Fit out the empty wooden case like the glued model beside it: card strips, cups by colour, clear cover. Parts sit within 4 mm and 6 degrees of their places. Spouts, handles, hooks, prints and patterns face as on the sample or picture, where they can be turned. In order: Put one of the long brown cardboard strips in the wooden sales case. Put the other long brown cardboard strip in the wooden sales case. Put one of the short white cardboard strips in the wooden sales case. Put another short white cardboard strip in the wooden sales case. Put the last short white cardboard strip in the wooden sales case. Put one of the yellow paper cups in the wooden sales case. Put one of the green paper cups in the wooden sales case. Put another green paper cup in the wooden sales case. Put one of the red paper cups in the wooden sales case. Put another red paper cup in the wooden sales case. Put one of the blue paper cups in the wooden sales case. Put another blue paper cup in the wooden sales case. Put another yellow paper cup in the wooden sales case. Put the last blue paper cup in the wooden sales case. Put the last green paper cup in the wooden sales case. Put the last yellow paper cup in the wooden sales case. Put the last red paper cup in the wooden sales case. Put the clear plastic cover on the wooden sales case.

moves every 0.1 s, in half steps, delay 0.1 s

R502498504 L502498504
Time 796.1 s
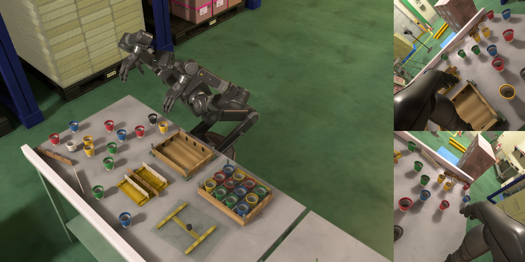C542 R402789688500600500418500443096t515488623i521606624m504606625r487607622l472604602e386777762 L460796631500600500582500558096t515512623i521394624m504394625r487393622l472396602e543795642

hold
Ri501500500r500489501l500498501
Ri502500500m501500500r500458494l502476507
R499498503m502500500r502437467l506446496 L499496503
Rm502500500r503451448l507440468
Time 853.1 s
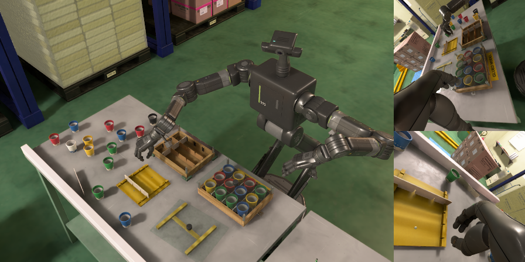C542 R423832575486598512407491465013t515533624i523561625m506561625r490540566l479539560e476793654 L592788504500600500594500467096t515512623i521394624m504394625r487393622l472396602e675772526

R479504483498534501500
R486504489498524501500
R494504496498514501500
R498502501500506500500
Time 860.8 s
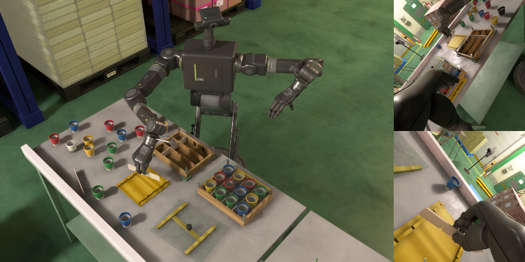C542 R427830552482598499455491411000t515540624i524553626m506554625r490542556l478542551e408794644 L590788603500600500594500534096t515512623i521394624m504394625r487393622l472396602e640772673

R565494548502456499500
R563496548502456499500
R565494548501456497500
R564498550500456500500e478502519
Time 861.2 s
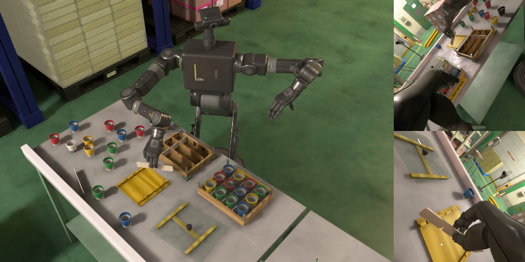C542 R439829561483598494482491402000t515540624i524553626m506554625r490542556l478542551e402796649 L590788603500600500594500534096t515512623i521394624m504394625r487393622l472396602e640772673

R565498548499458498500
R563498548500458500500
R563500548502458499500
R563500548502456499500
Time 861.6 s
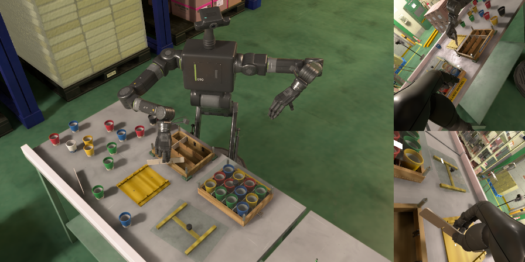C542 R450829568485598490506490401000t515540624i524553626m506554625r490542556l478542551e399797652 L590788603500600500594500534096t515512623i521394624m504394625r487393622l472396602e640772673

R563502548502456499500
R562502547499456498500
R562506547500456500500
R562510547500458500500
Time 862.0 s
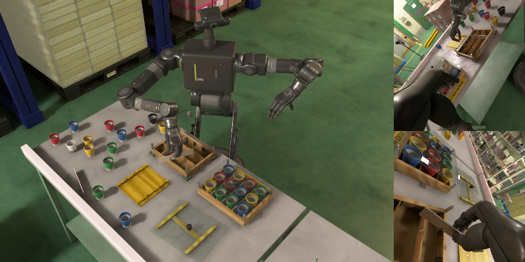C542 R463829577488598487534491406000t515540624i524553626m506554625r490542556l478542551e397798653 L590788603500600500594500534096t515512623i521394624m504394625r487393622l472396602e640772673

R562514547502458499500
R559518544501458497500e504506498
R541522532501466497500
R525524522500476500500
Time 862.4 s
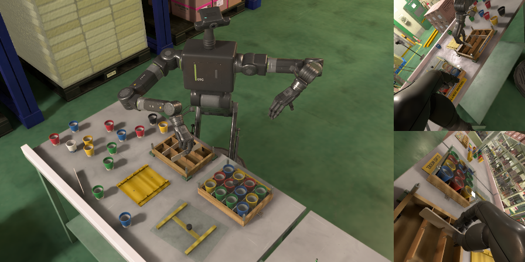C542 R476832586493598484561491421000t515540624i524553626m506554625r490542556l478542551e398800653 L590788603500600500594500534096t515512623i521394624m504394625r487393622l472396602e640772673

R509518511500488500500
R504508505500494500500
hold
hold
